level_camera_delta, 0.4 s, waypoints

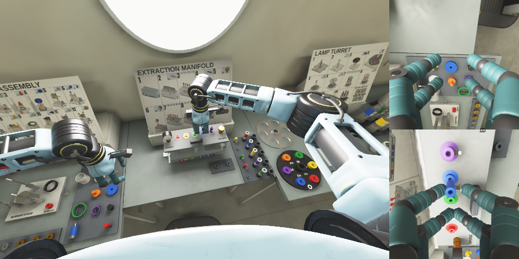R 21 532 374, 0 100 -1, 19 -1 -98, 16, tips 19 -16 130, 19 17 130, -19 5 128, -19 -6 128. L -265 498 168, 0 100 0, 21 0 -98, 32, tips 19 24 131, 19 -24 131, -19 -24 131, -19 23 131. Base. Head -5 55. Camera 718, 0 82 57, 100 0 0

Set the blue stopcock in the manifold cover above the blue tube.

R500503500501500500486t500511497i500481492m500489494r500512494 L500500500500500500499t500500500i500500500m500500500r500500500 B500500500 E499500
